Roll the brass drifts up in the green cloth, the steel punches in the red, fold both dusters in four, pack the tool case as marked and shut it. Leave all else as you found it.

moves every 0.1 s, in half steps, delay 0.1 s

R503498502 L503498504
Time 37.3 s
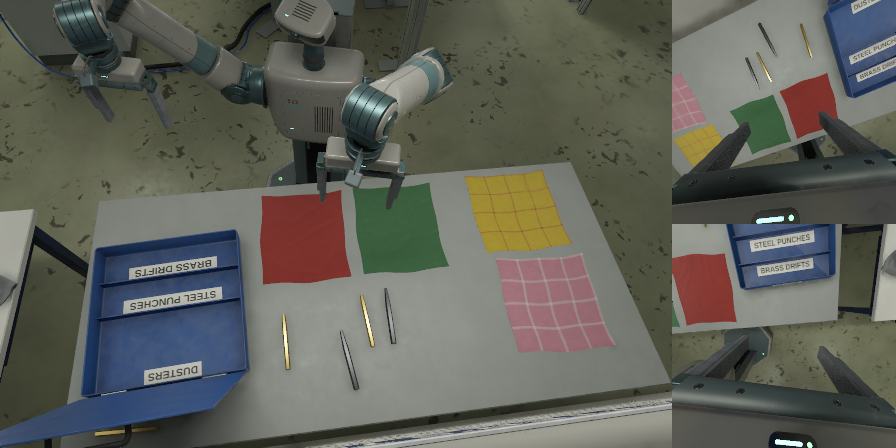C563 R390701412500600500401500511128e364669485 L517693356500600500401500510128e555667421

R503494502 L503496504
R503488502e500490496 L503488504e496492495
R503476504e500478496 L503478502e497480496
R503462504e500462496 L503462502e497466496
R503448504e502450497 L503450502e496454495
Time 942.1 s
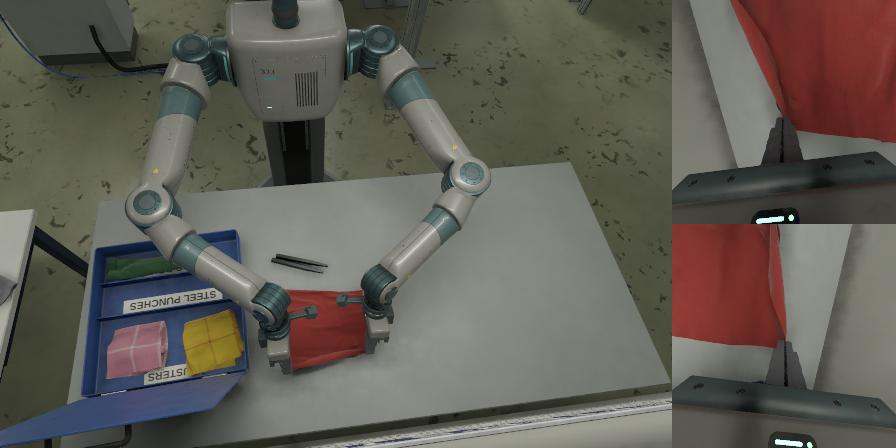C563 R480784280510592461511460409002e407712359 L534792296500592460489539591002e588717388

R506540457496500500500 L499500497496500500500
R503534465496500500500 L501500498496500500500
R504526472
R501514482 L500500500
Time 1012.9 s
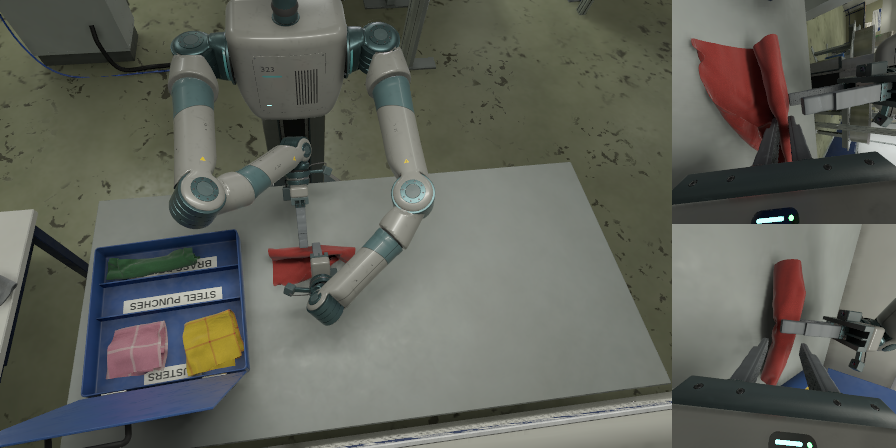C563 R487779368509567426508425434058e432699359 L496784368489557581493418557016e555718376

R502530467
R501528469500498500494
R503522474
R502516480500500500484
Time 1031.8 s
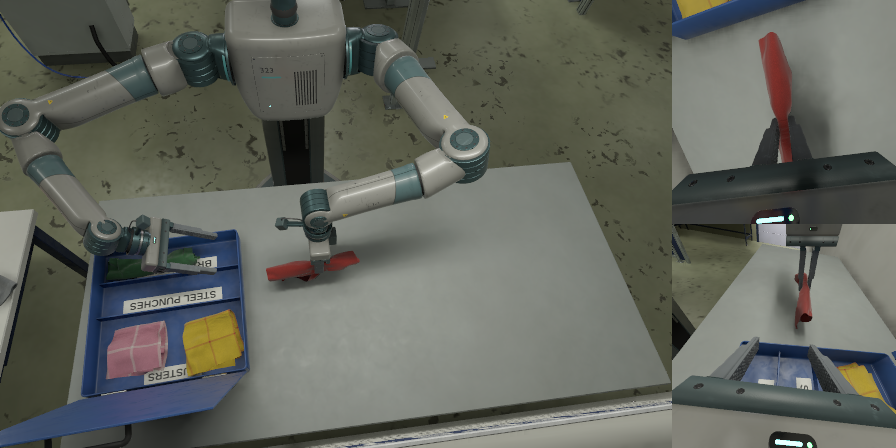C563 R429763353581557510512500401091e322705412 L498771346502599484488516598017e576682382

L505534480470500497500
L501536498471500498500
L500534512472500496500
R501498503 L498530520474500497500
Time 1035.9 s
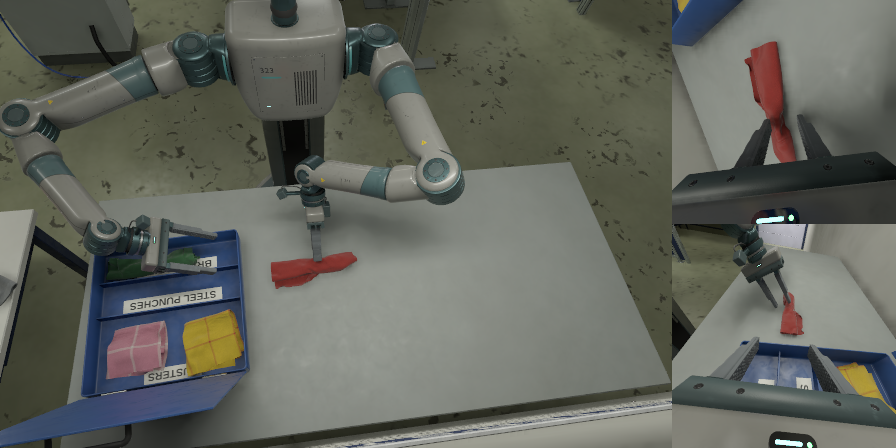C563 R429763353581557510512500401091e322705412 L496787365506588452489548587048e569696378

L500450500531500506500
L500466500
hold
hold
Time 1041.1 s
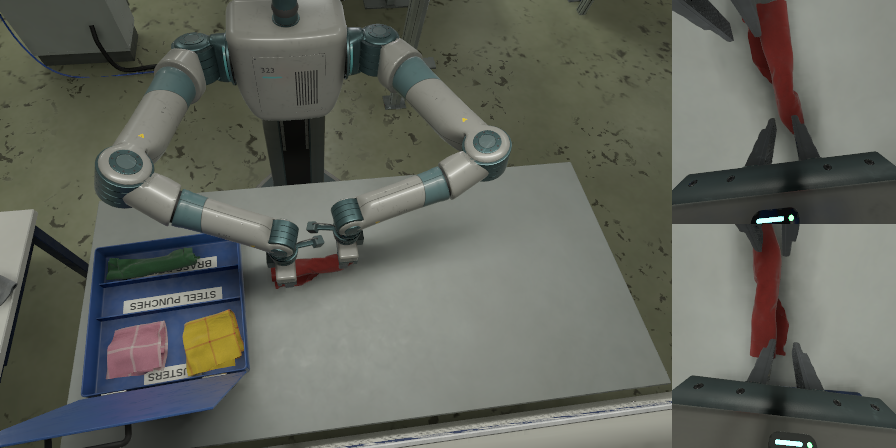C563 R478781343501600500513500401031e401680361 L514781357498600500487499599016e591690388

R506534497500490491500 L456514473496494523493e501530498
R509536496500490491500 L452518471495492525500
R506536497500492491500 L456524473495494522500
R504534500501494494500 L466526479496496516500
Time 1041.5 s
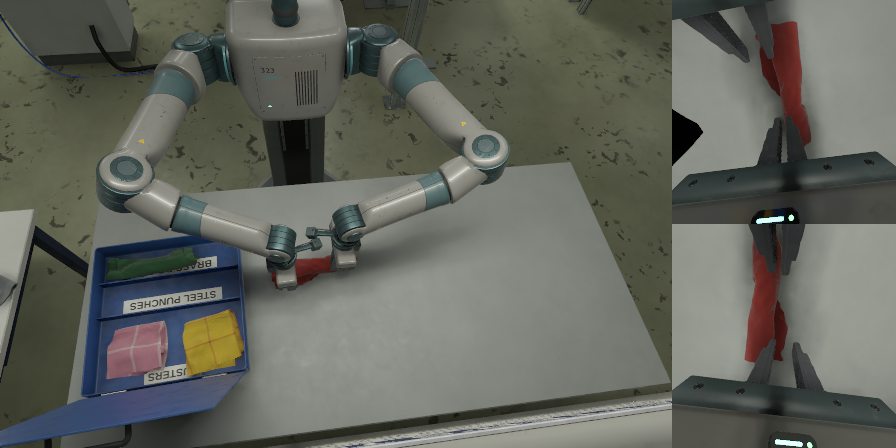C563 R479787342505600501518500402031e400685360 L507784353486599498484500599009e591694388

R503528499 L474526485498498512500
R502524501 L479526488
R502522501 L484528489499498506491
R501520503 L485528489
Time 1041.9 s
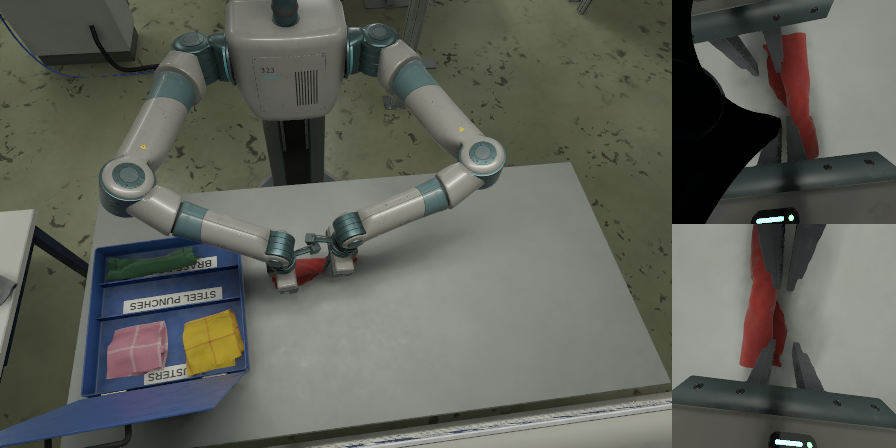C563 R479791342506600501519500402031e400688360 L504788350481598497483499599000e590699388

R501520503 L487528490498500503500
R501518503 L488524493
R499514502 L490518497
R499508502 L495510497
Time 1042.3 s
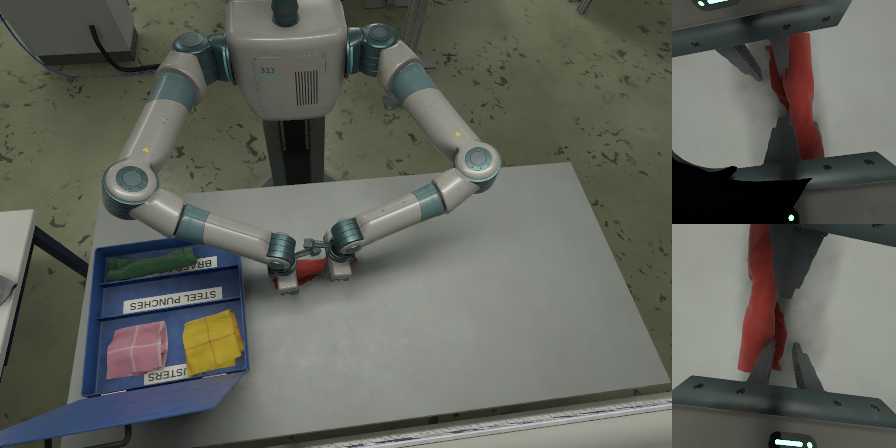C563 R480794342507600501519500402031e400690359 L502792349480598497483500599000e589702387

L497504498
hold
hold
hold
R499500502
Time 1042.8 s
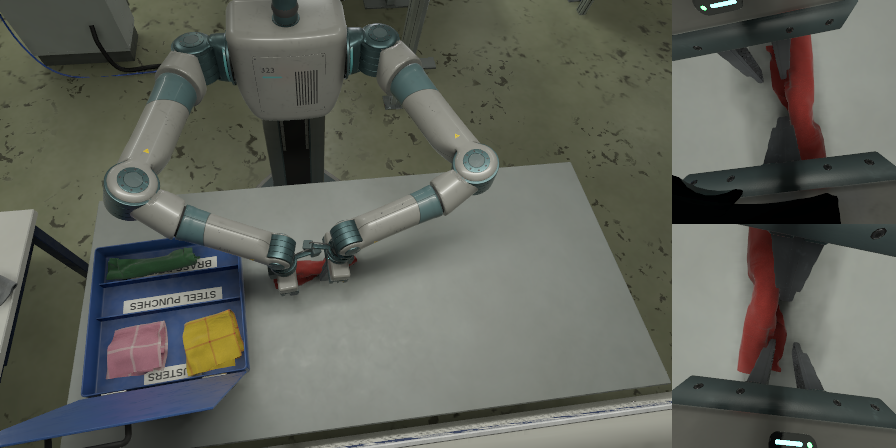C563 R480795342507600501519500402031e400691359 L502793348480598497483500599000e588703387

R499502502
R499506502
R499508502
hold
R499506502
R498506503500500500493
R497504505
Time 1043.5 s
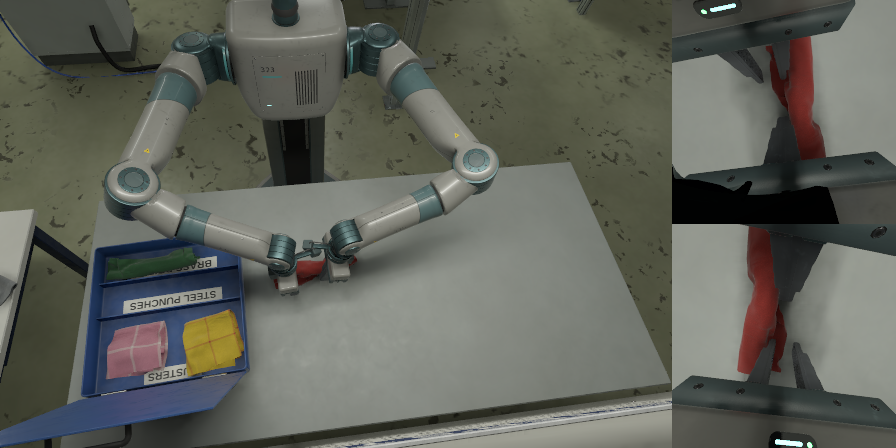C563 R480795342506600502519500402030e400691359 L502793348480598497483500599000e588703387

R499504506498500499495
R498504508
R497504510498500499494
R496504511
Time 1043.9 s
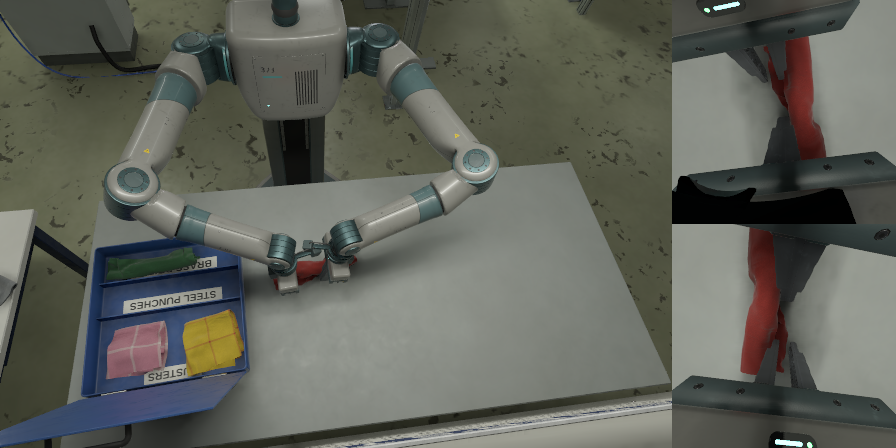C563 R480795342506600502519500402013e400691359 L501793348480598497483500599000e588703387

R496504511500500500493
R497504514500500500494
R497504514500500500495
R497504514
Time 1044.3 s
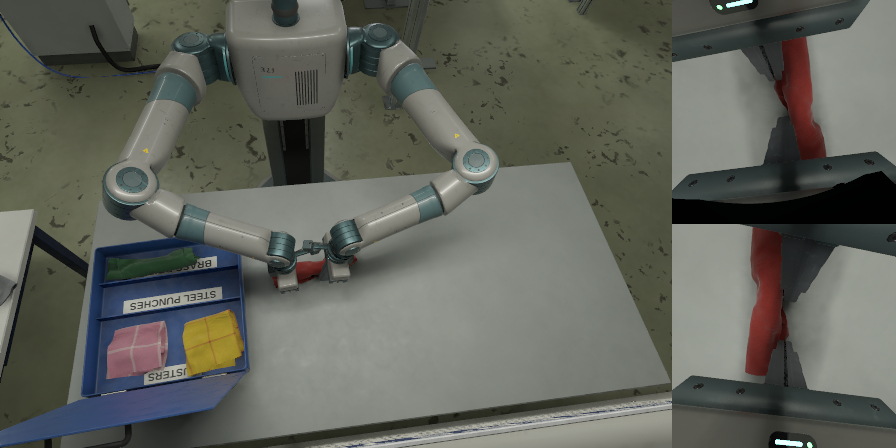C563 R479795344506600501519500402004e400691360 L502793348480598497483500599000e588703387

hold
hold
hold
hold
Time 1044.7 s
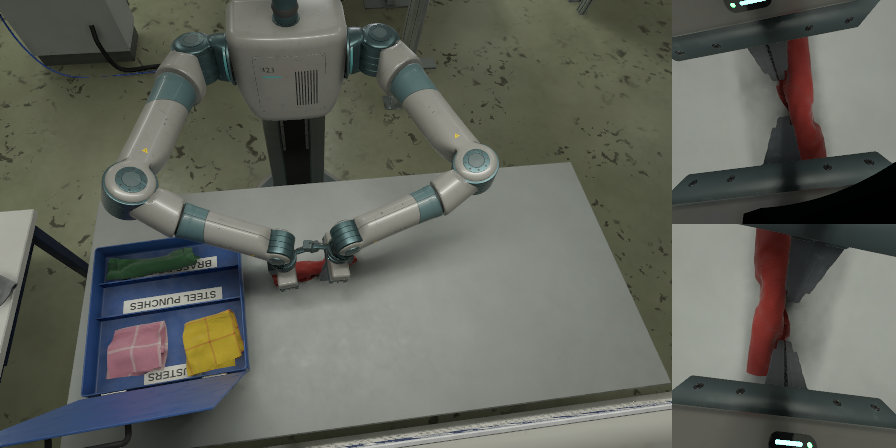C563 R479795345506600501519500402001e399691360 L502793348480598497483500599000e588703387

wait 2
L499498506
L500498509
L498498512
L498498515
L496498519
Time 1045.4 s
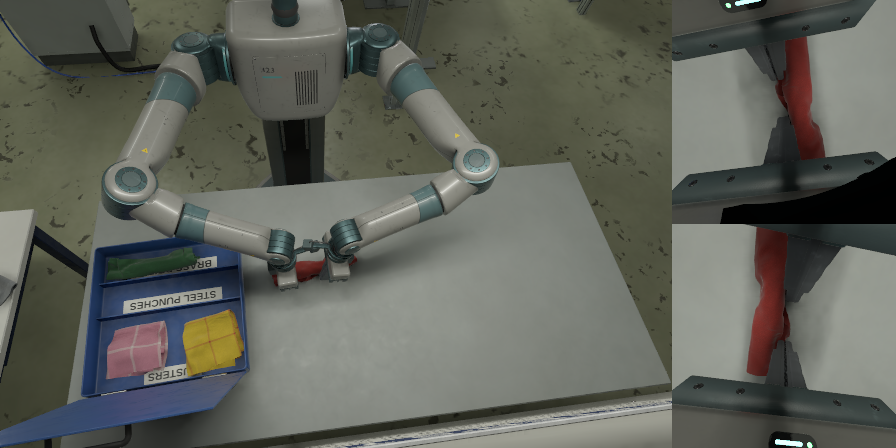C563 R479795345506600501519500402001e399691360 L501793349480598497483500599000e589703387

L495498520
L495498520
L495498520
L497498521
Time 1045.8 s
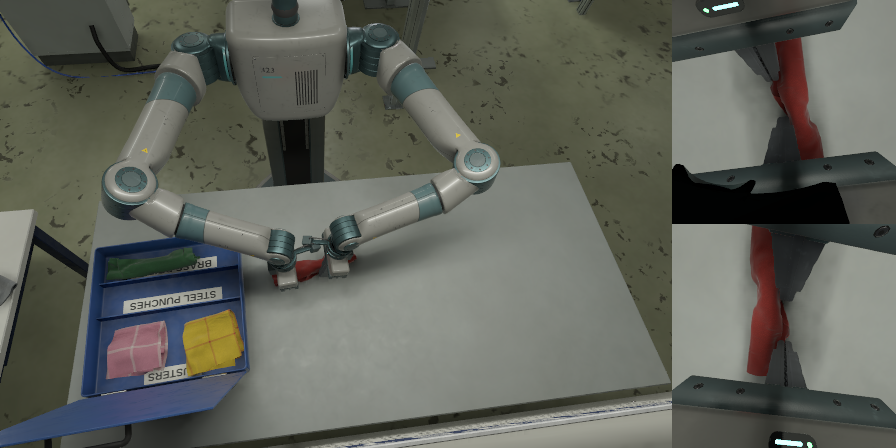C563 R479795345506600501519500402001e399691360 L501793352480598496483500599000e589703387

L497500521e500498500
L498500520e500498500
L496500519e498498499
L497498517
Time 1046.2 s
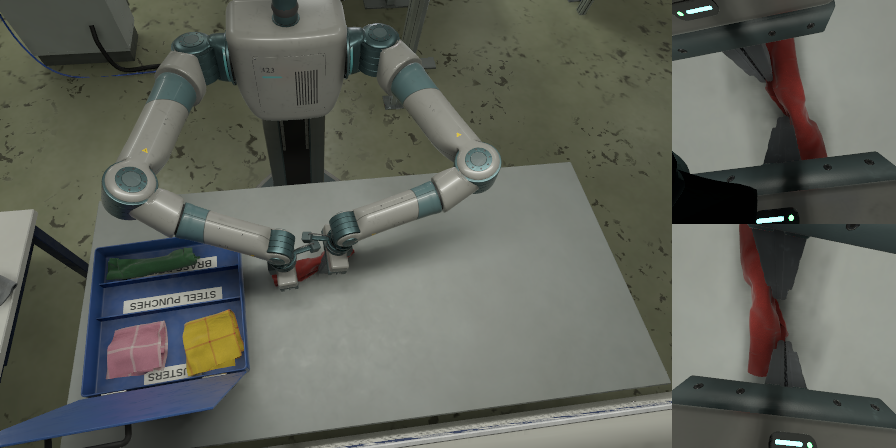C563 R479795345506600501519500402001e399691360 L501793355480598496483500599000e590702387

L497498514
hold
hold
hold
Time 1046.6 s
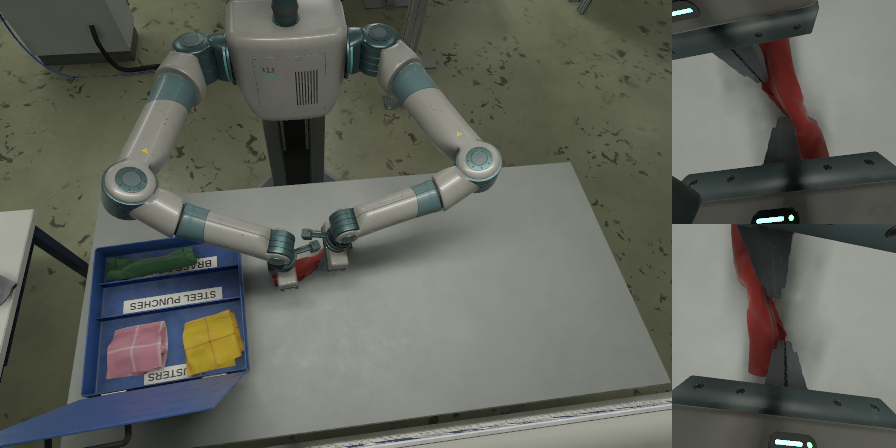C563 R479795345506600501519500402001e399691360 L500793356480598496483500599000e590702388

hold
R498500503498498499500 L499492502500498500500
R498494503495494497500 L502484501500496500510
R499486506490490497500 L505474498500494500507
R499478506486488497500 L507466499500492500505
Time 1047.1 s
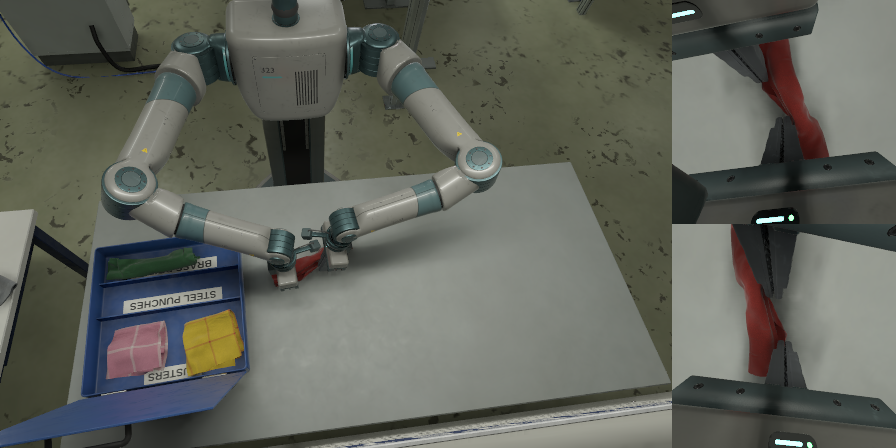C563 R479794345507600500520499402001e398690360 L501792356480598496482500598009e590701388

R499472511482490495500 L510460503500490500500
R499472511478494495500 L511458509500490500521
R495474513476496494500 L515458515500488500500
R494476515474498493500 L515458518500488500511
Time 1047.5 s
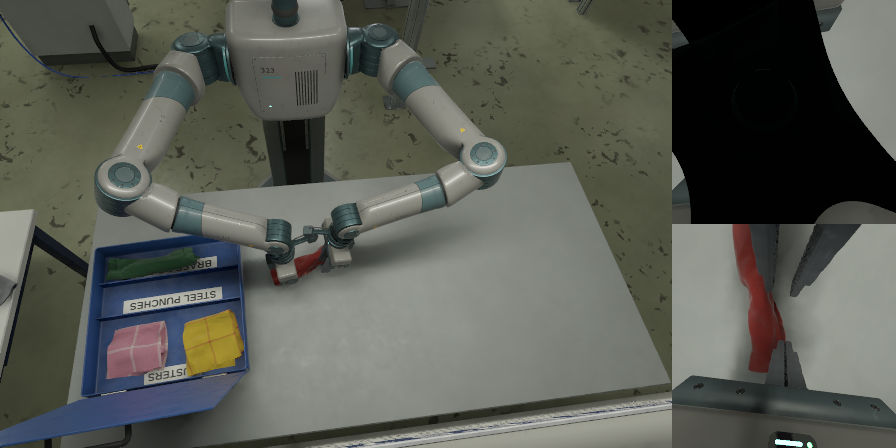C563 R479791346510599491525489404001e396686361 L502786356480598495477500597025e593698389

R495478518474500493500 L516462520500488500500
R495482520474500493500 L515466522500490500512
R493484521474500493500 L512474523500490500500
R492488523476500494500e492498502 L512480523500492500511
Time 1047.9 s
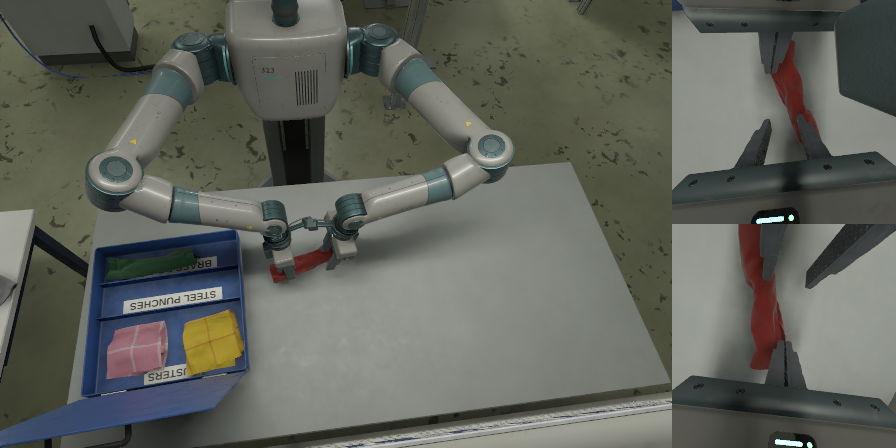C563 R478788348513597478525475406001e393684361 L505781359480598494471500596048e596695392

R491490525476500494500 L510484524500494500500
R493492526476500494500 L509486521500496500503
R494496527476500494500 L506490517
R494498527476500494500 L504492514500498500500e503490504
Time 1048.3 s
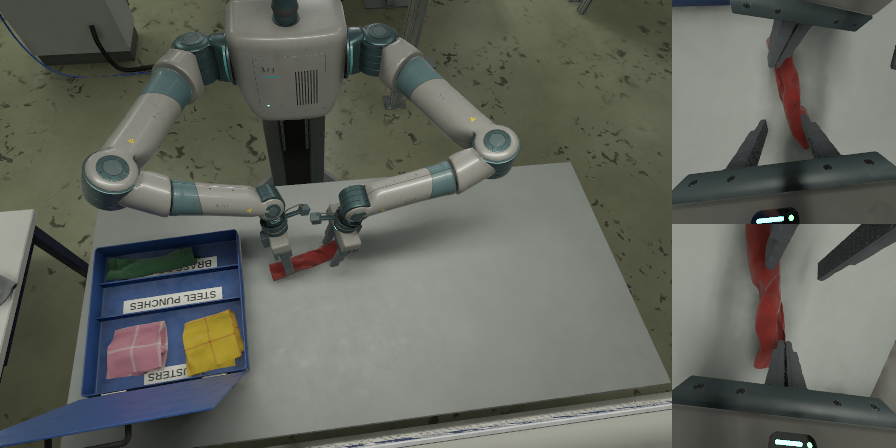C563 R477787352516593466524463410001e392685362 L506778362480598493468500595062e598693393

R494502527476500494500 L500496512
R494502527478500495500 L499496511500500500503
R495502522482500495500e505526496
R496500519486500497500 L499498506
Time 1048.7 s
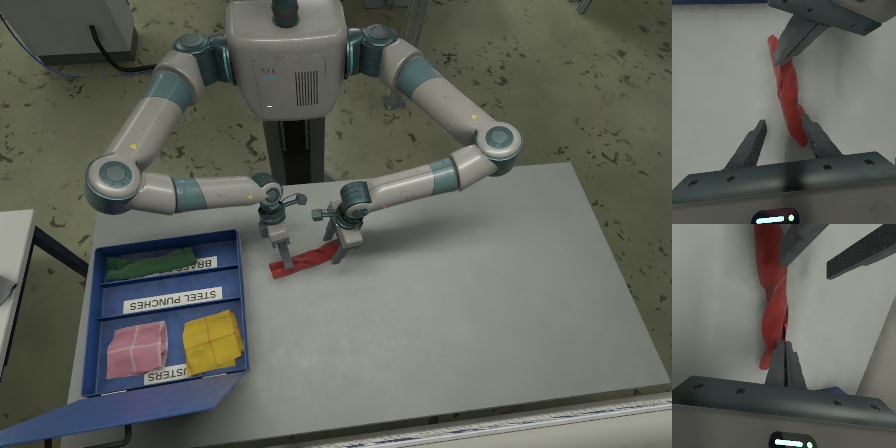C563 R476787355519587455522452415001e392690361 L507778364480598493468500595065e599692394

R498500512490500497500
hold
hold
hold
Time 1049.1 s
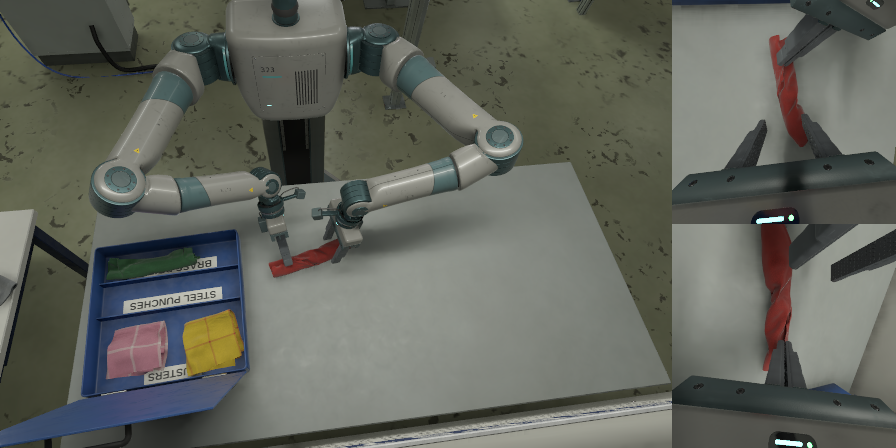C563 R476787357520585451522447418001e393692361 L507778364480598493468500595065e599692394

hold
R498498503499498497500 L492500502499498497500
R498498503499496497500 L483502502499496497500
R497500505498492495500 L470506500498494495500
R496500507498490492500 L462508499497494494500
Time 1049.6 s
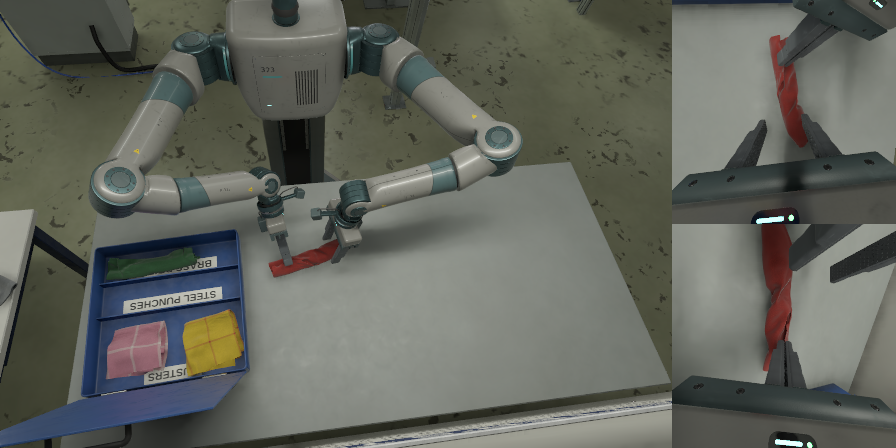C563 R476787357522584451522447418001e391692361 L505778364481598493467500594065e596692392

R497500510497488489500 L457510499496494491500
R495498509497486489500 L455510498496494491500
R496498511497486489500 L455512498496492491500
R496498511497486489500 L455514498496492491500
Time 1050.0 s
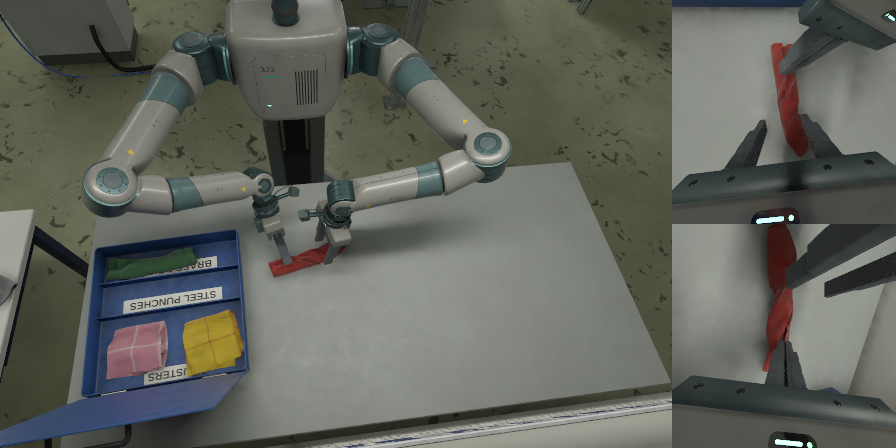C563 R475787358529582451524445420001e385694363 L499780364485598491464503593065e588692387

R499500511499488490500 L463518500
R498500508 L472524501497496494500
L483530502
R499500506498498499500 L493532501498498499497
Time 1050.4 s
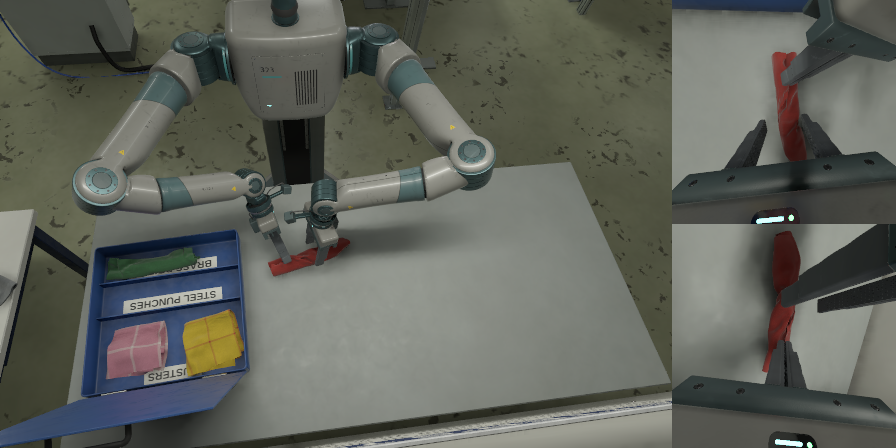C563 R475788359536581453526443422001e380696364 L494783363490599489461506592065e581693383

R499500506 L497534501
R499500506497500498500 L499536502500500500500
R499500506 L501536503
R499500506 L501534503
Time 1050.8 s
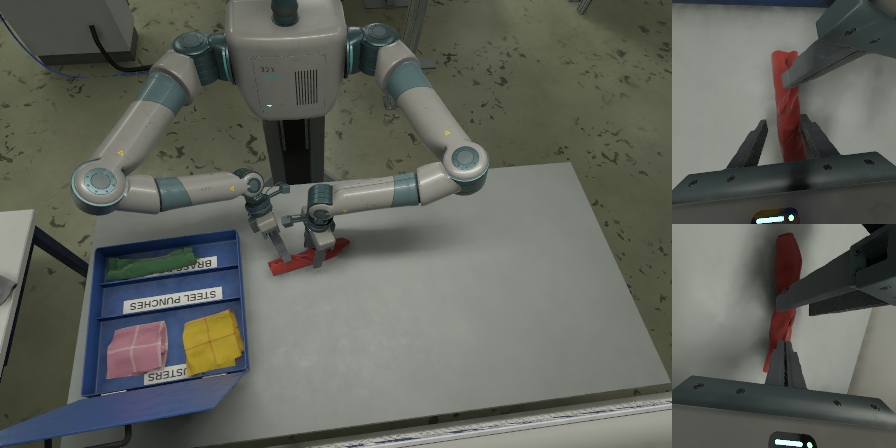C563 R475788360536580452526442423001e379697364 L493788363490599488461507592062e580697382

L501530503
R500498504 L501522503
L501514503
hold
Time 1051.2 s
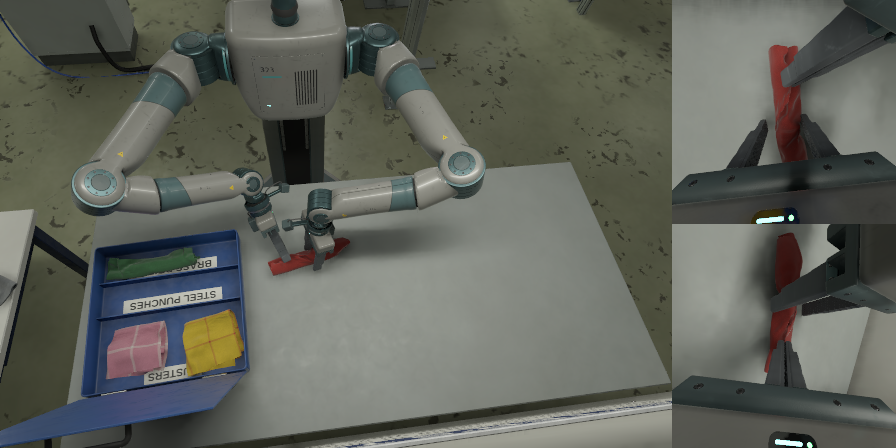C563 R475788360537580452526441423001e379698364 L493793363490599489461507592062e579700382

L499502502
hold
hold
hold
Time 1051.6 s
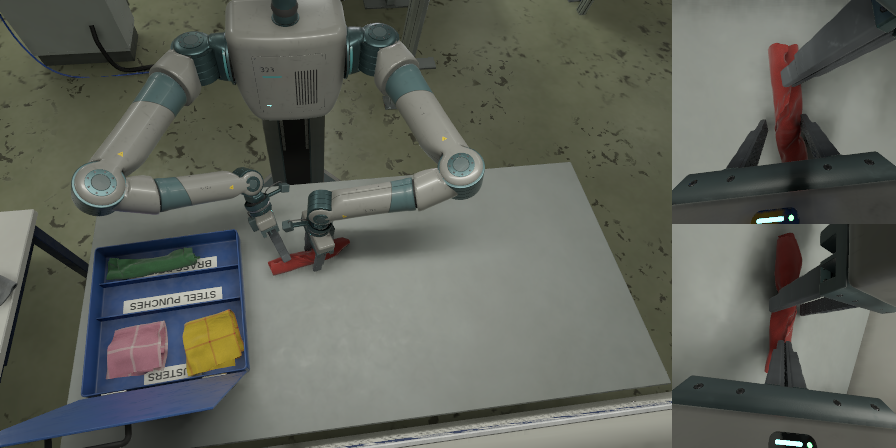C563 R474788360537580452526441423001e379698364 L493794363490599489461507592062e579701382

hold
R503498504
hold
hold
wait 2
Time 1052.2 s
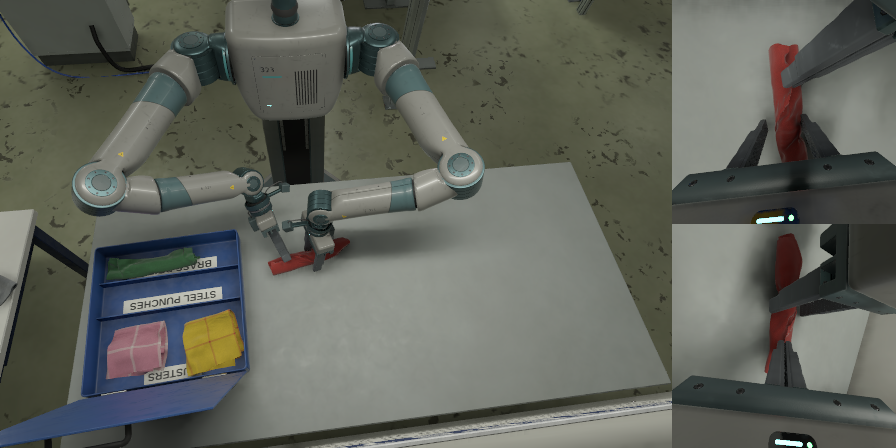C563 R475788360537580452526441423001e380698364 L493794363490599489461507592062e579701382

L501498503500500500492
hold
L501500503
hold
L501500503500500500493
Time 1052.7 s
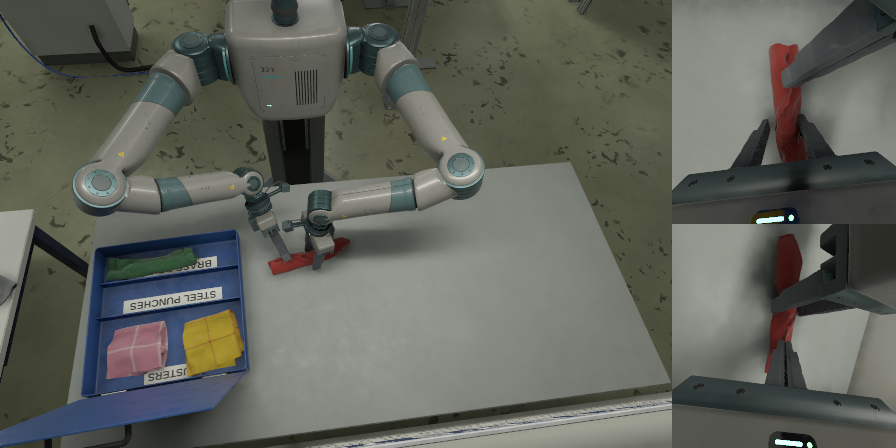C563 R475788360537580452526441423001e380698364 L493794363490599489461507592054e579701382

hold
L500498500500500500494
hold
L500498500500500500494
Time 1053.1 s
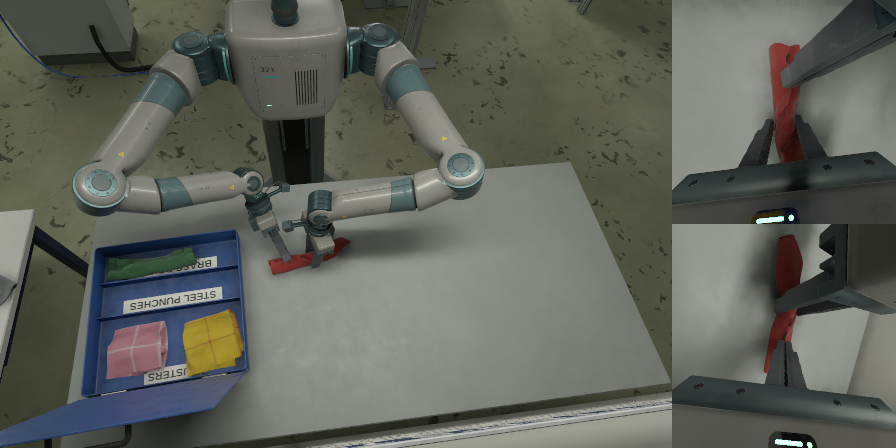C563 R475788360537580452526441423001e380698364 L493794363490599489461507592041e579701382

hold
L501498503500500500496
hold
L501498503497500501490
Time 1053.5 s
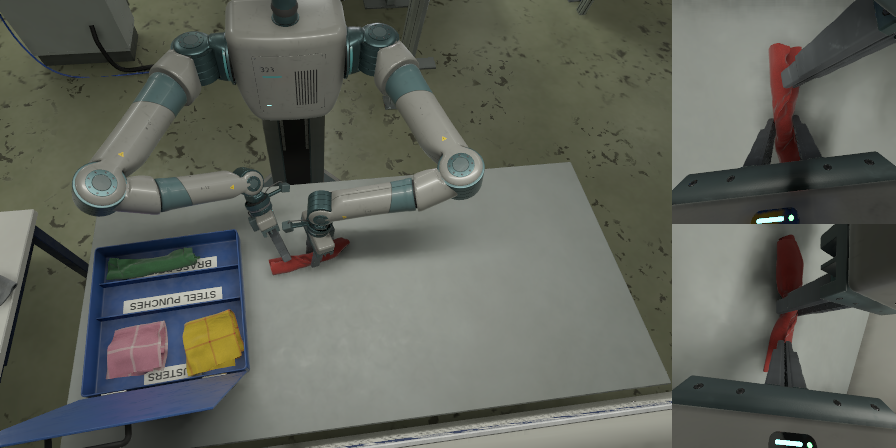C563 R475788360537579452526441423001e380698364 L493794363490599489461506592033e579701382

hold
hold
hold
hold
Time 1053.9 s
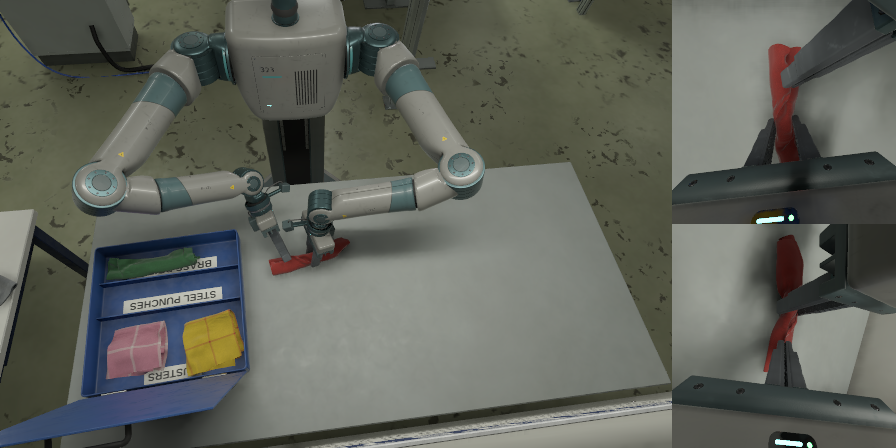C563 R475788360537579452526441423001e380698364 L493794363490599488461507592031e580701382

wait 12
L502500501
hold
hold
R499498502499500502511
hold
hold
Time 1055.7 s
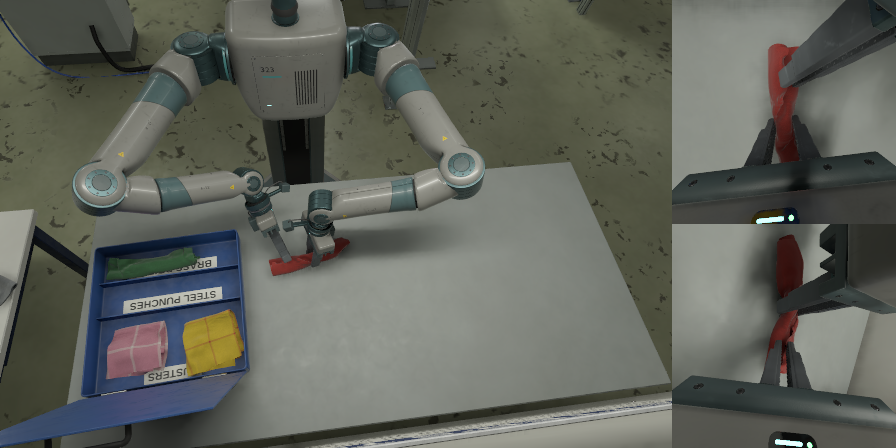C563 R475788360536580451526441423012e380698364 L493794363490599488461507592031e580701382

R502498501 L501500503
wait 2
R501498503
R499498506504498500500
R496494511510500503506
R490486513515502506500
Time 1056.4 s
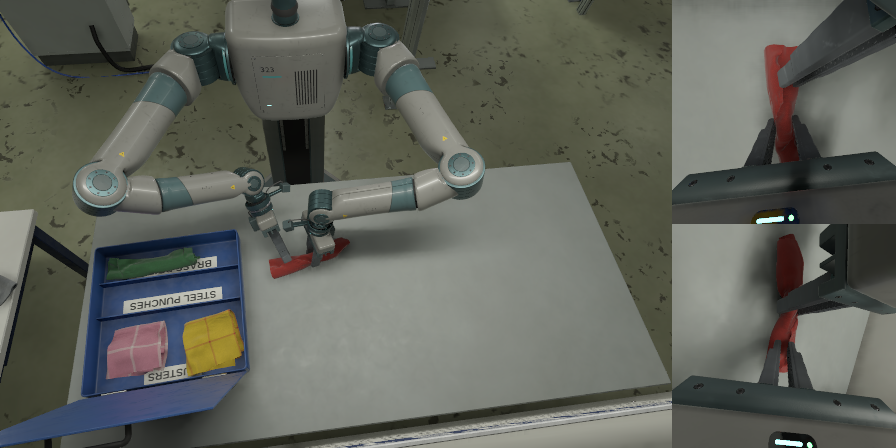C563 R475788361536580452527442423013e380697364 L493794363490599488461507592031e580701382

R487474516518504508506e505436503
R486460513519508511500e510422503
R482450511518510512507e515412506
R481442505517514514500
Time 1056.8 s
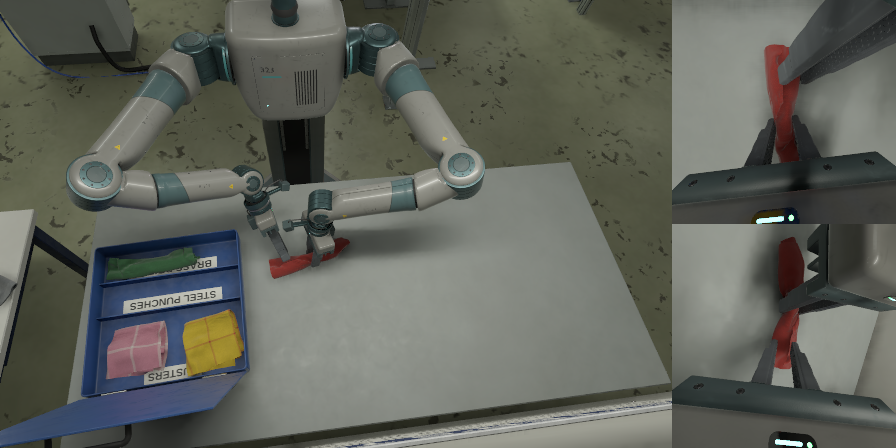C563 R473784362532585459527450417032e381687365 L493794363490599488461507592031e580701382

R476440502517516514513
R469436494515520518500
R463438488514524519506
R466444488511522518500
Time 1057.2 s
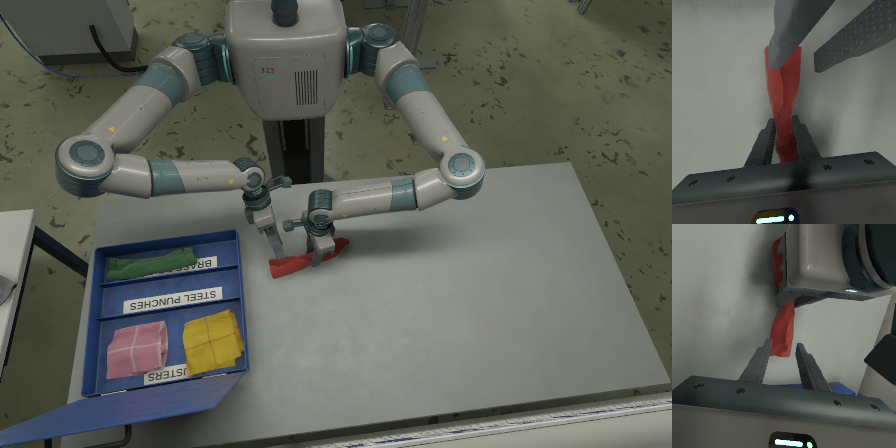C563 R469776362522591464523460411051e382673367 L493794363490599488461507592031e580701382

R471456491508518514500
R482472495504512509500
R489486499
hold
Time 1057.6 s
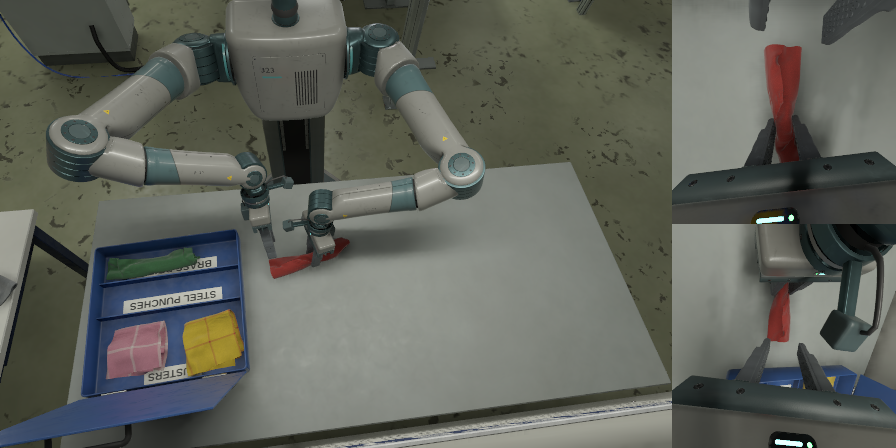C563 R465769360512593467517465408050e383666368 L493794363490599488461507592031e580701382

hold
hold
R500498500499502502500 L501496503504500500500
R501498498500506504500 L501490503508502502500
R502498497499510506500 L500484500511504504500e506486501
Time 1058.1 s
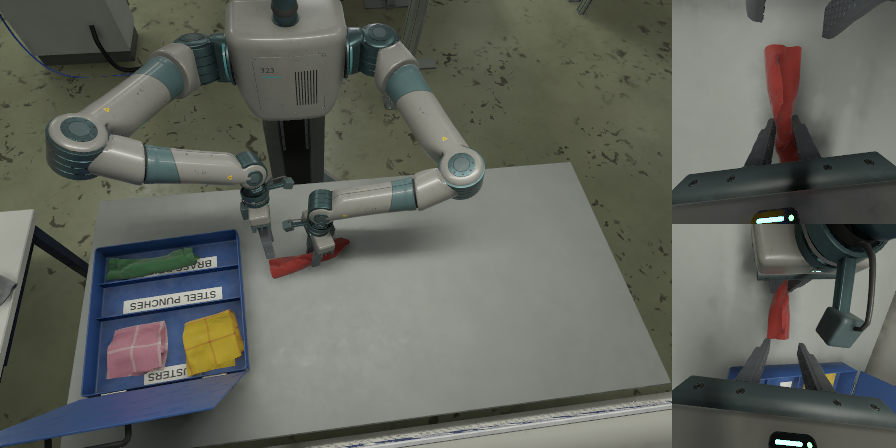C563 R464769360511594466516465408050e384666368 L493794363490599489461507592031e580701382

R503498495496514507500 L498478499515508506500e508486502
R505500498494512506500 L498476499520510509500
R506500501494508503500 L499476502528510511500
R508502502494504503500 L498478503534512512490
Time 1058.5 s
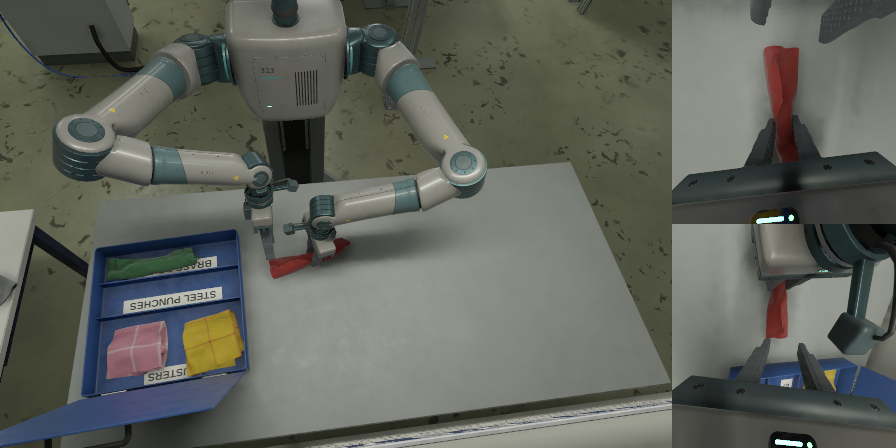C563 R465769359505593464512464407050e389665367 L493791363487599498464497593030e581699383

R508502502493502501503 L498478503539512513500
R508502502493500501500 L498478503541512513500
R510502503492500498500 L497480505541512513500
R509502505 L497480505540512515500
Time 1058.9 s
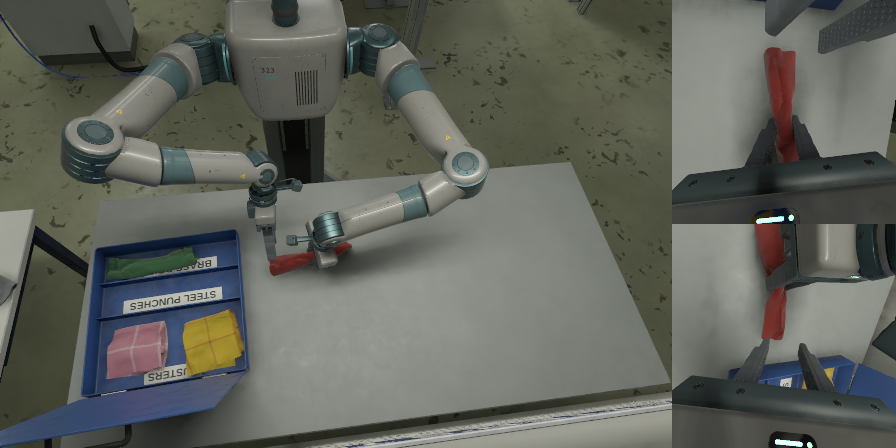C563 R466770359504592461511461409053e392666366 L493789363482596519471476593030e581703383

R509502505492500498500 L498480503540512515500
R512504507489500499500 L498482503541512513500
R520508509485500498503e544512488 L499482502541510513500
R532514516478500499500 L500486504540510511500
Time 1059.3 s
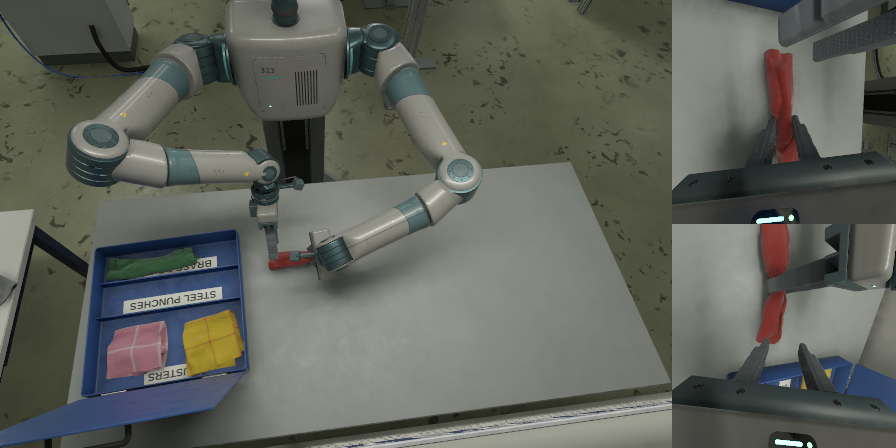C563 R467770360505590457511457410053e395667365 L493787363477589540479455587030e577709381

R546518521471500498500 L500486504541510509500e447538484
R554522526465500497500 L499488506541510509500e439540482
R560522529463498496503 L500488504543508508500e432542483
R560522531462500495500 L500488504543508508500e426542481
